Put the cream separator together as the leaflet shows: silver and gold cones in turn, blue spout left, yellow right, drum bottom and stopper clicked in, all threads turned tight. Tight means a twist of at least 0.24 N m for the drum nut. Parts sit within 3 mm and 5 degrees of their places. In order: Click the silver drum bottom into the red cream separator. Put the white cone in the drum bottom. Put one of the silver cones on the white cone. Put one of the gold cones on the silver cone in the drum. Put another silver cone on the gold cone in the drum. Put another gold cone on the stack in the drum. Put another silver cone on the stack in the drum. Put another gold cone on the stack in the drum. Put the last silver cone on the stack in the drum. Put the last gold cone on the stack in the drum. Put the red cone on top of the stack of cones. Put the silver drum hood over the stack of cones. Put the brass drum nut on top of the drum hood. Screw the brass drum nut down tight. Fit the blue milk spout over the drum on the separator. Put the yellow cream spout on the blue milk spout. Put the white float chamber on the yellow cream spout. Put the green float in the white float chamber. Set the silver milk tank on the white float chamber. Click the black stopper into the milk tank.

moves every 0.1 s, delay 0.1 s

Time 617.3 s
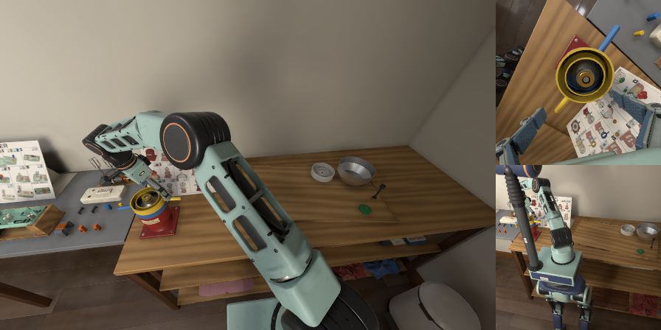C543 R410636367511597519415499553138e477540316

R552500519500503499500
R552503519501503499500e530483505
R552505518501503498500e529486505
R552507518501503498500
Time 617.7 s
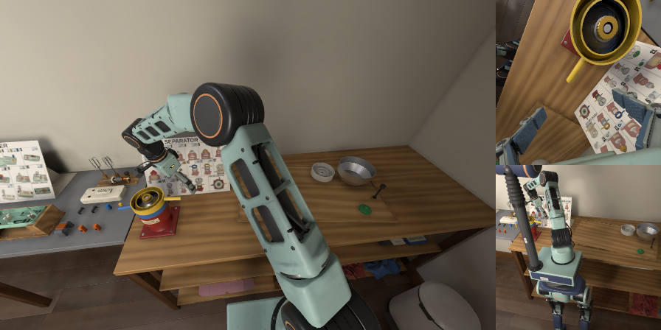C543 R432637375513597520418499557138e490531318

R552509518501503499500
R552509519500503499500
R552509519500503499500
R552510518501503499500
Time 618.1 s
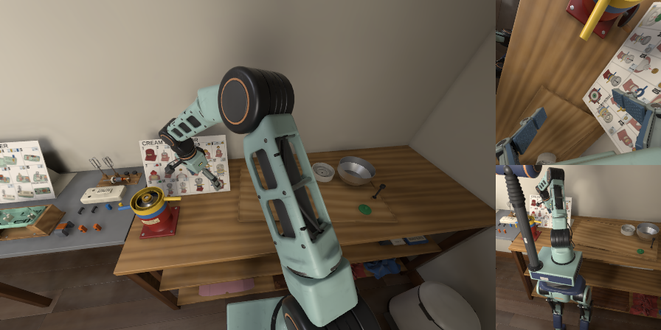C543 R455641384515597520420500560138e501527319

R552509518501503499500
R551508518501503499500e523498506
R552510519501503499500
R551510519501503499500
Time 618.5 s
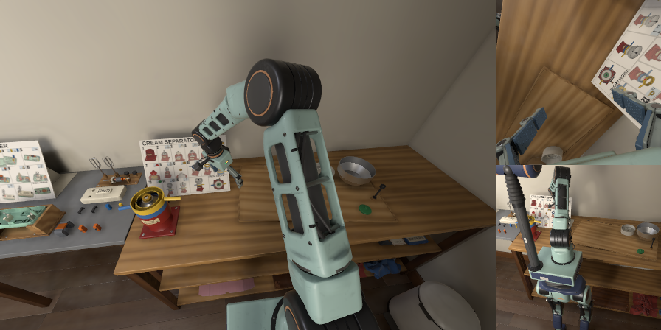C543 R478645392517596521423500564138e510526321

R551509518501503499500
R552509518501503499500
R552509518501503499500
R551509519501503499500e521506508
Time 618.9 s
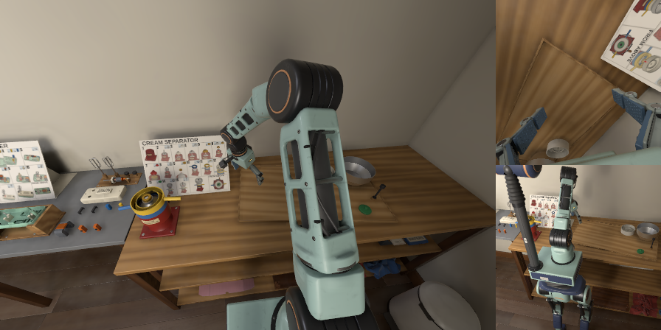C543 R500649400519596522426500567138e519527324

R552509519501503498500e522508509
R552509519501503499500
R551509518502502499500
R551509518502502499500
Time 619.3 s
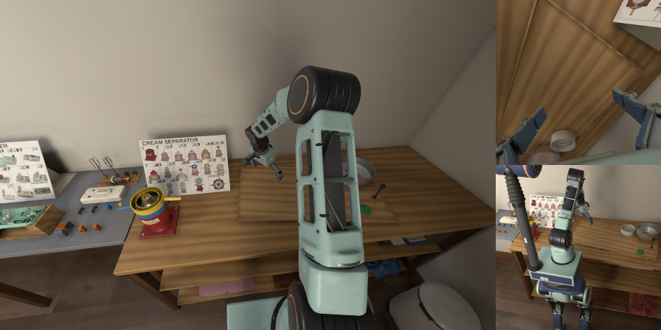C543 R523653408521595522429500570138e528531327

R552509519501503499500
R552509519501503499500
R551510518501503499500e524516509
R551509518502503499500e525518509
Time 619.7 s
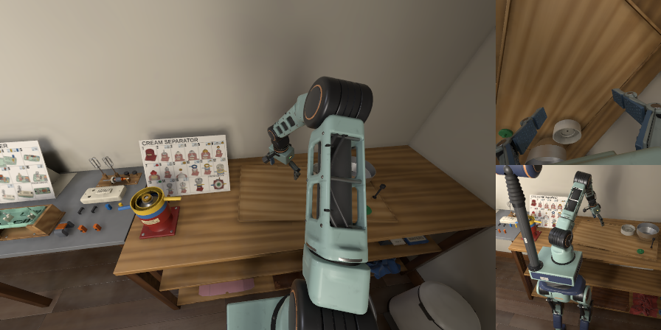C543 R546657416524595522432500573138e538537332

R552509519502503499500e524519509
R551509519501503498500e523521509
R551510519501503498500
R552511519502503499500
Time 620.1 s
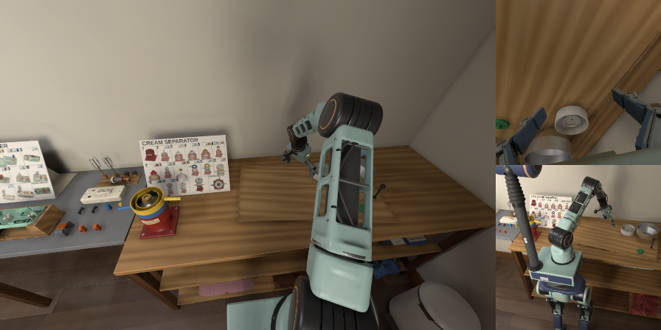C543 R568661425526594522435501576138e549547336

R552511518502503499500
R551512518502502499500
R550514519502502499500
R547515518501503498500
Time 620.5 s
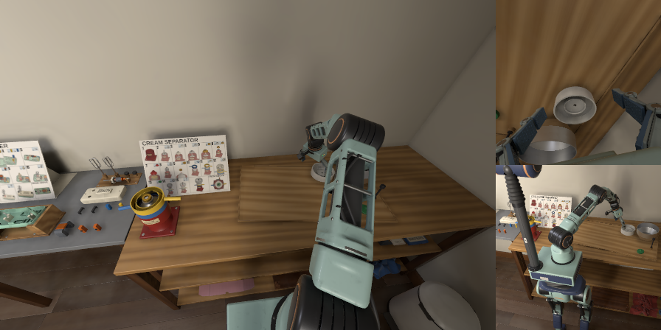C543 R591667433528593522438500579138e559562340

R535515513
R522514509502501499500
R511508505
hold
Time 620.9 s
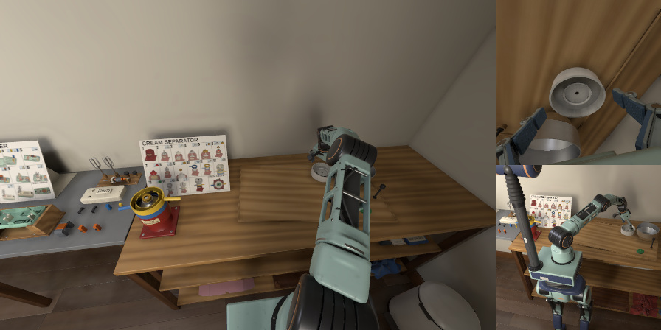C543 R602672437529593522440500580138e562574342

hold
hold
R500500500
hold
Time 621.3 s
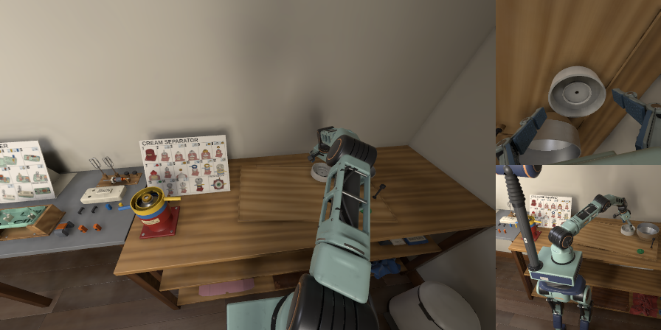C543 R602672437530593523440500580138e562574342

R501504500
R502511501
R502515501
R501513501
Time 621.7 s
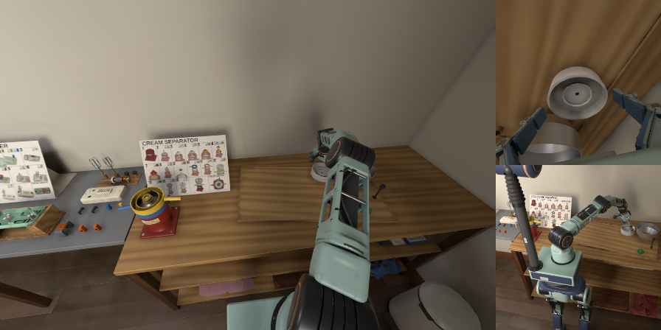C543 R603676437530593523440500580138e562577342

R500508501
hold
hold
hold
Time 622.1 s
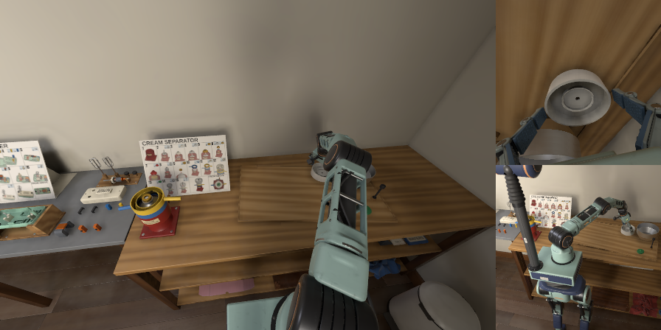C543 R603678437530593523440500580138e562579343

R500500500500500500460
R500500500500500500460
R500500500500500500460
R500500500500500500460
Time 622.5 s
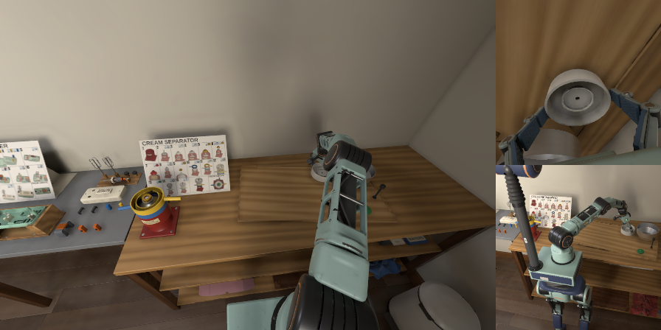C543 R603678437530593523440500580124e562579343

R500500500500500500490
R500500500500500500490
R500500500500500500490
hold
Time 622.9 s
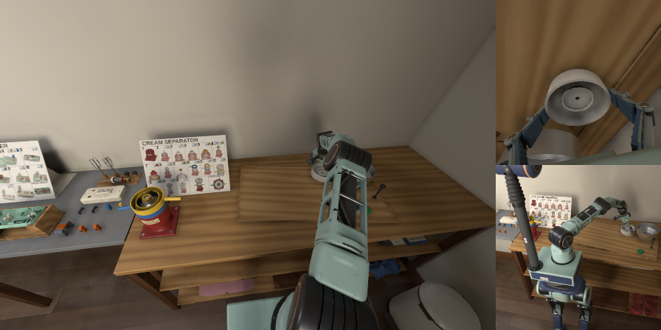C543 R603678437530593523440500580124e562579343

hold
hold
hold
R495490498
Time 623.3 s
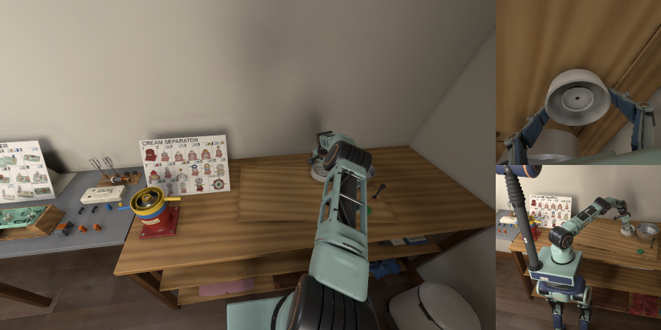C543 R603678437530593523440500580124e562579343

R488480495500499500500
R475472490500498500500e496460493
R463472485499497500500
R455474483499496500500
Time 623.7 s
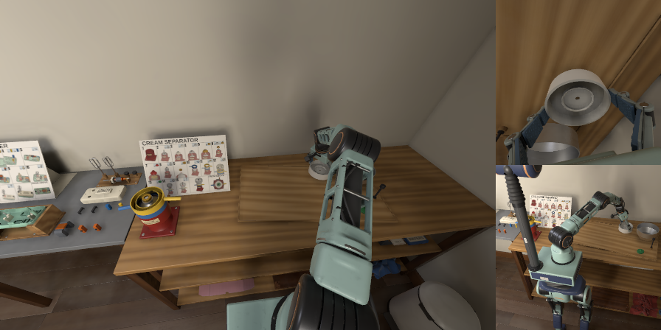C543 R592668433529592524438499578124e559562339

R453479481499496500500
R452483481499497500500
R452484481499497500500
R452485481499496500500
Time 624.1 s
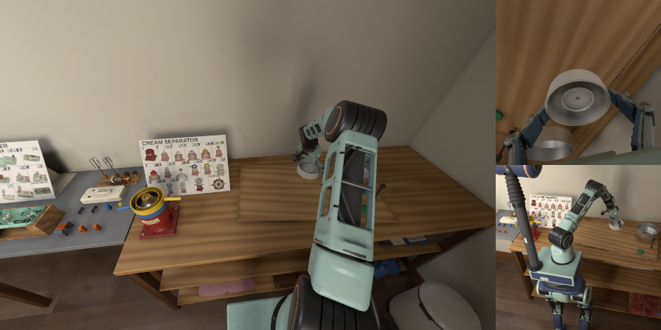C543 R572660425529592526433500575124e548545335

R451487481499496501500e480475488
R451488481499496501500e480478489
R450488481499496500500e477479488
R450487481499496500500e477480488
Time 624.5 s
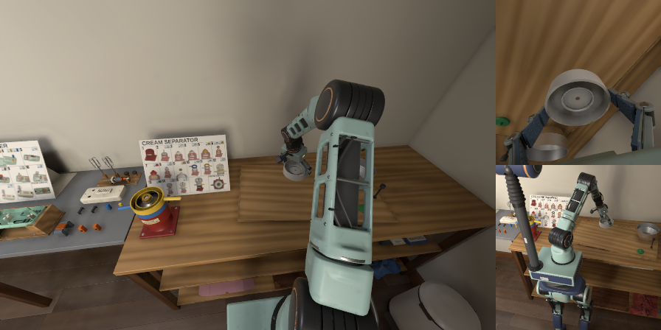C543 R550654417526592527429500570124e538534329

R451488481499496500500e478482488
R451488481499496500500
R451489480499496500500
R451488481500496500500
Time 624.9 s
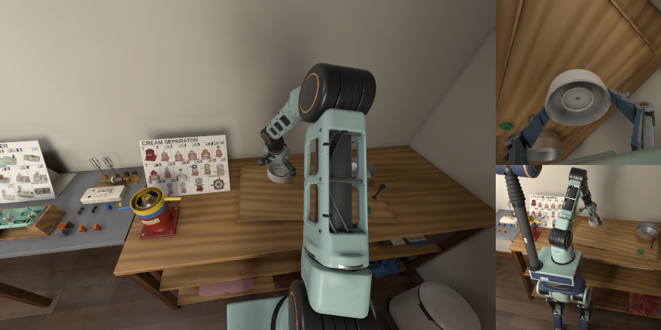C543 R529649408525593528425500566124e528527324

R451488481500497501500
R451488481499497501500
R451488481499496500500
R450488481500495500500e484493489
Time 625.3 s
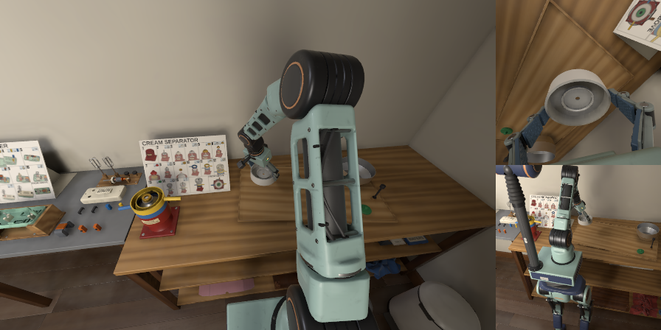C543 R507644400523593530421500561124e519522318

R452488481500496500500e486494490
R451488481500496500500e484495490
R450488481499496500500
R451488481499496500500
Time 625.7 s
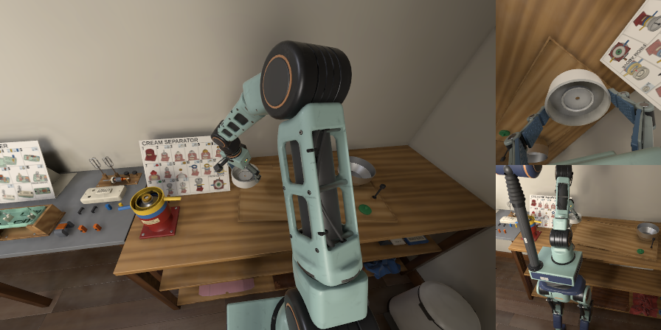C543 R486639391521593531417500556124e512520313

R452488481500496500500
R451488481500496500500
R451488481500496500500
R451489481500496501500
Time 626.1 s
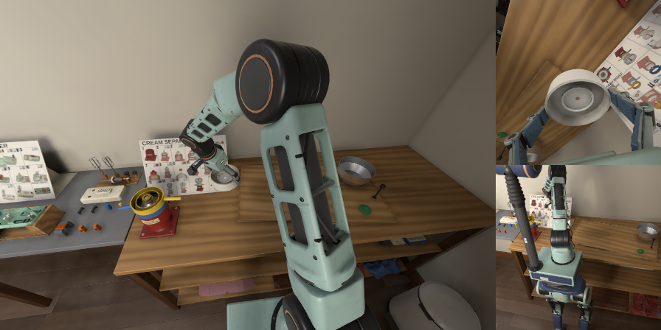C543 R465634383520593532414500552124e504519310

R450489481500496501500
R449489481500496500500e482506499
R451490481500496500500e482508501
R451492481500496500500
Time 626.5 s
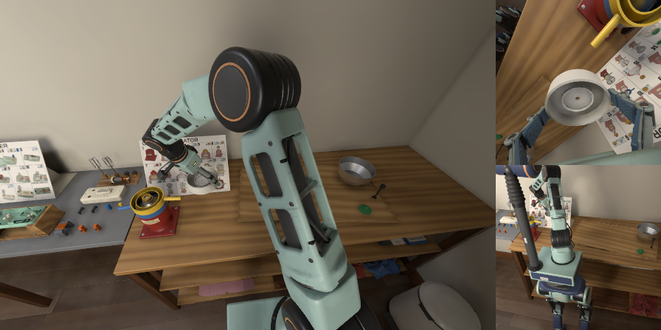C543 R443629374518593533411500547124e495522309

R450493481500495501500
R450498481500496500500
R454502482500496500500
R465508487
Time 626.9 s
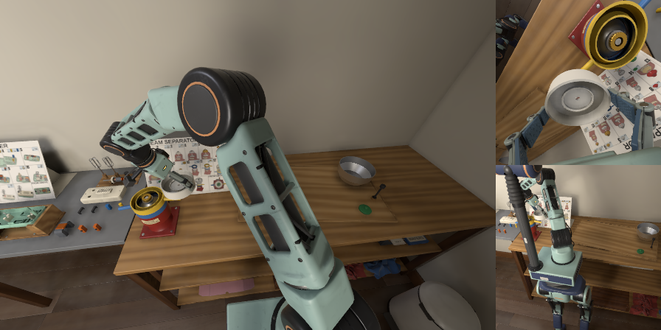C543 R422628365516593534409501541124e484528309

R480511493501498501500
R492508497
hold
hold
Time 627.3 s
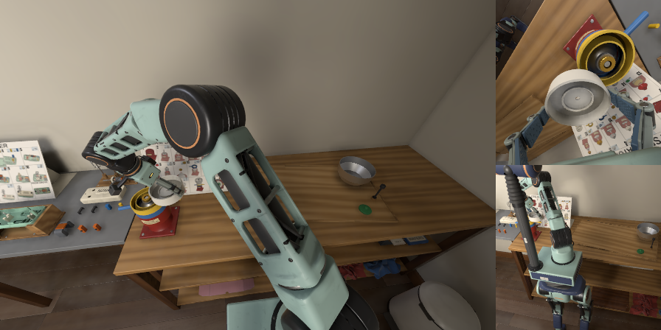C543 R416631363515593535408500539124e480530309

hold
R490500499
R478500498
R468501497
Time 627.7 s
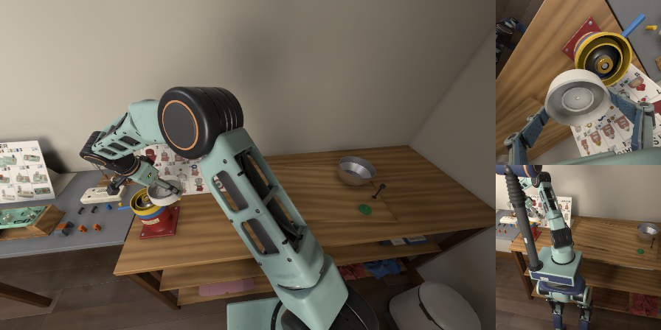C543 R412631363515593534408500539124e477533309

R462500497
R461500496
R465502496
R478508498
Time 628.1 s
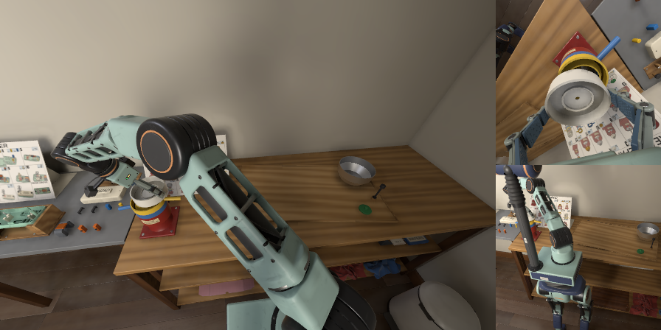C543 R396632361515593534408501540124e465544308

R491512500e494512504
R498512501
R500508500
R500504499
